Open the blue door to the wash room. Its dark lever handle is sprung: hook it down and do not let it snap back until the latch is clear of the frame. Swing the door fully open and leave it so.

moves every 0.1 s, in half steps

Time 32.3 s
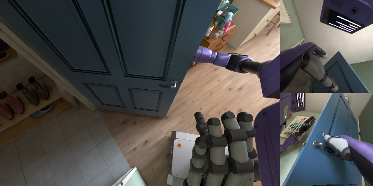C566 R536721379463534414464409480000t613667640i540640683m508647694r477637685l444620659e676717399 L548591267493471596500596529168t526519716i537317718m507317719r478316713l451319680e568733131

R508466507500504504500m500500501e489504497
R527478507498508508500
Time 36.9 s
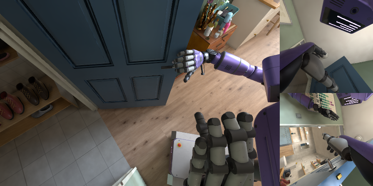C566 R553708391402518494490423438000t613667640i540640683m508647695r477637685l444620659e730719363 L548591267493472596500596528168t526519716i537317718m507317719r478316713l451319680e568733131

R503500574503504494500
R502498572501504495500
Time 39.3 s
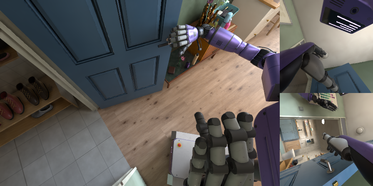C566 R550708443404529496481428433000t613667640i540640683m508647695r477637685l444620660e715705396 L548591267493472596500596528168t526519716i537317718m507317719r478316713l451319680e568733131

hold
hold
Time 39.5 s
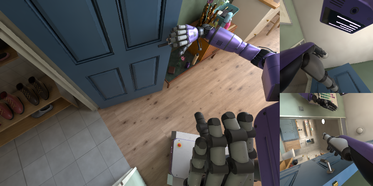C566 R550708443404529496481428433000t613667640i540640683m508647695r477637685l444620660e715705396 L548591267493472596500596528168t526519716i537317718m507317719r478316713l451319680e568733131

R501498502
R501498506
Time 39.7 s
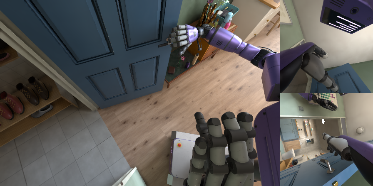C566 R550708444404529496481428433000t613667640i540640683m508647695r477637685l444620660e715705396 L548591267493472596500596528168t526519716i537317718m507317719r478316713l451319680e568733131

R501498509498498501500
R501498509
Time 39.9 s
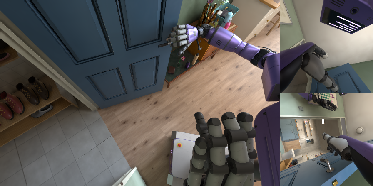C566 R550708445404528496482427434000t613667640i540640683m508647695r477637685l444620660e714705397 L548591267493472596500596528168t526519716i537317718m507317719r478316713l451319680e568733131

R500498512
R500498512502500499500
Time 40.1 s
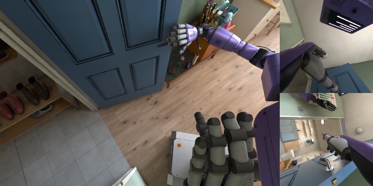C566 R550708446404528495482427434000t613667640i540640683m508647695r477637685l444620660e713705398 L548591267493472596500596528168t526519716i537317718m507317719r478316713l451319680e568733131

R501498509502498499500
R499498510
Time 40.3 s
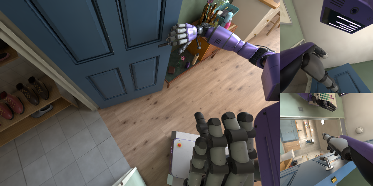C566 R550708447404528494483428433000t613667640i540640683m508647695r477637685l444620660e711704399 L548591267493472596500596528168t526519716i537317718m507317719r478316713l451319680e568733131

R499498510
R501498509
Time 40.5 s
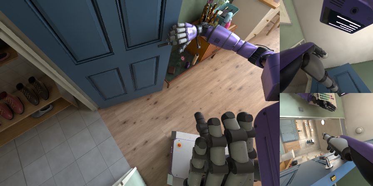C566 R549708448404528494483428433000t613667640i540640683m508647695r477637685l445620660e711703400 L548591267493472596500596528168t526519716i537317718m507317719r478316713l451319680e568733131

R500498512499500498500
R502498499500500500500l499499499 L502498499
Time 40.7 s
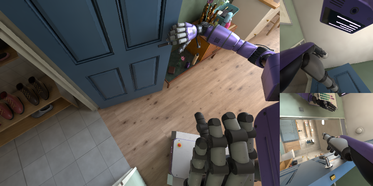C566 R549708449404528494483428432000t613667640i540640683m508647695r477637685l447621660e710703401 L548591267493472596500596529168t526519716i537317718m507317719r478316713l451319680e568733131

Rl497498499
hold
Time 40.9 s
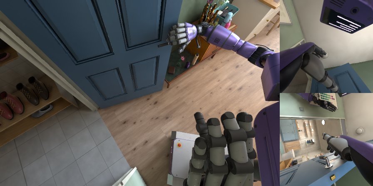C566 R549708449404528495483429432000t613667640i540640683m508647695r477637685l445620659e711703400 L548591267493472596500596528168t526519716i537317718m507317719r478316713l451319680e568733131

hold
hold
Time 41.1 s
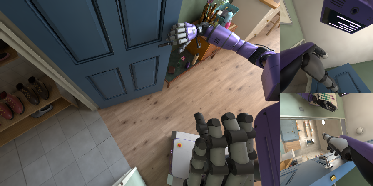C566 R549708448404528495483429432000t613667640i540640683m508647695r477637685l445620659e711703400 L548590267493472596500596529168t526519716i537317718m507317719r478316713l451319680e568733131

hold
R511500471497498499500l498499500
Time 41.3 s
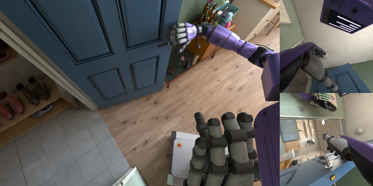C566 R549708448404528495483429432000t613667640i540640683m508647695r477637685l445620659e711703400 L548590267493472596500596528168t526519716i537317718m507317719r478316713l451319680e568733131

R521500440
R530498416l500500501 L506498499
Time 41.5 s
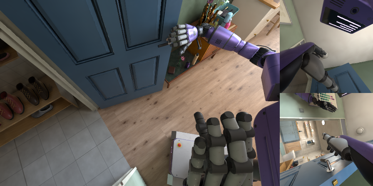C566 R551709442405529494482428433000t613667640i540640683m508647695r477637685l443619659e715704397 L548591267493472596500596528168t526519716i537317718m507317719r478316713l451319680e568733131

R535496404l501501500
R533498405
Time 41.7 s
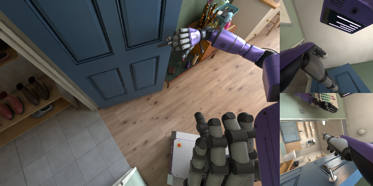C566 R554708432405530495481429433000t613667640i540640683m508647695r477637685l444620660e723705391 L548590267493471596500596529168t526519716i537317718m507317719r478316713l451319680e568733131

R531500413
R527500427
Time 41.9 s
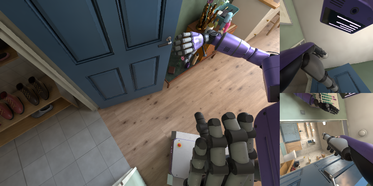C566 R557708423405530496480429433000t613667640i540640683m508647695r477637685l444620659e729706384 L548590267493471596500596529168t526519716i537317718m507317719r478316713l451319680e568733131

R521500444
R513498470
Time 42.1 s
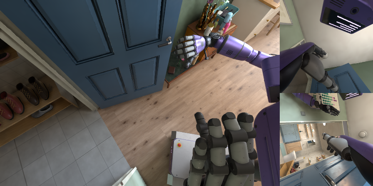C566 R559708416405530496481429433000t613667640i540640683m508647695r477637685l444620659e732706380 L548590267493471596500596529168t526519716i537317718m507317719r478316713l451319680e568733131

hold
hold
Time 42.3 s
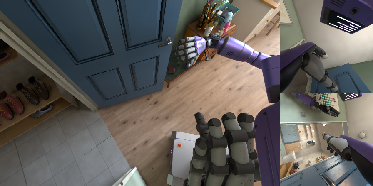C566 R560708415404529495482428433000t613667640i540640683m508647695r477637685l444620659e733707379 L548590267493472596500596529168t526519716i537317718m507317719r478316713l451319680e568733131

hold
hold
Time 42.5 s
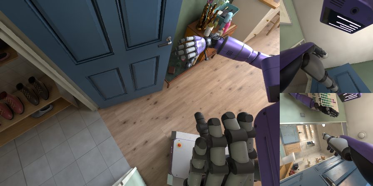C566 R560708415404528494483428433000t613667640i540640683m508647695r477637685l444620659e732707380 L548591267493472596500596528168t526519716i537317718m507317719r478316713l451319680e568733131

hold
hold
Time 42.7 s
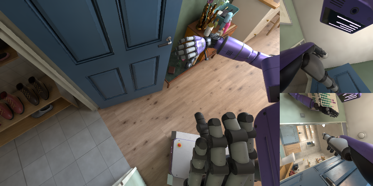C566 R560708415404528494483428433000t613667640i540640683m508647695r477637685l444620659e732707380 L548590267493472596500596528168t526519716i537317718m507317719r478316713l451319680e568733131

hold
hold
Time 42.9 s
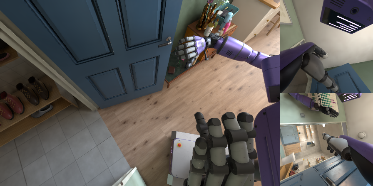C566 R560708415404528493483428433000t613667640i540640683m508647695r477637685l444620659e732707380 L548591267493472596500596528168t526519716i537317718m507317719r478316713l451319680e568733131

hold
hold
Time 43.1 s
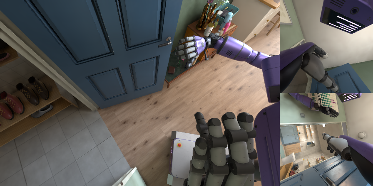C566 R560708415404528493483428433000t613667640i540640683m508647695r477637685l444620659e732707380 L548590267493472596500596528168t526519716i537317718m507317719r478316713l451319680e568733131

hold
hold
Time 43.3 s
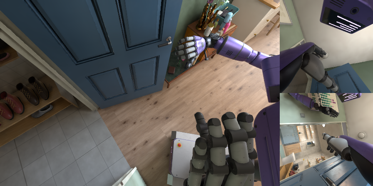C566 R560708415404529494483428433000t613667640i540640683m508647695r477637685l444620659e732707380 L548591267493472596500596528168t526519716i537317718m507317719r478316713l451319680e568733131

done
